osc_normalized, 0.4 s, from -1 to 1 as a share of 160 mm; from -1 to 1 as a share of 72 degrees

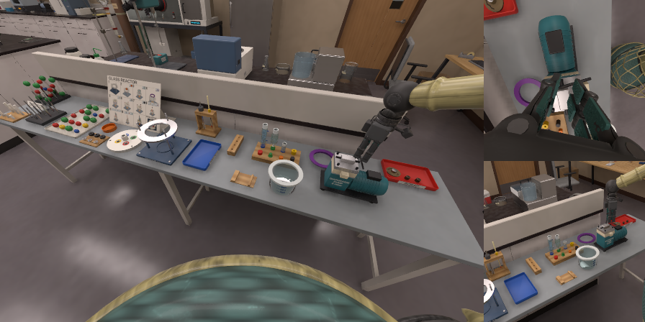R 625 -475 222, 0 0 -100, -70 72 0, 24. Base. Head 0 46. Camera 131 -1 691, 70 0 -72, 0 -100 0

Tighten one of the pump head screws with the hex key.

[0.000, 0.000, 0.000, 0.001, -0.001, 0.559, 0.57, 0.000, 0.000, 0.000, 0.000, 0.000]
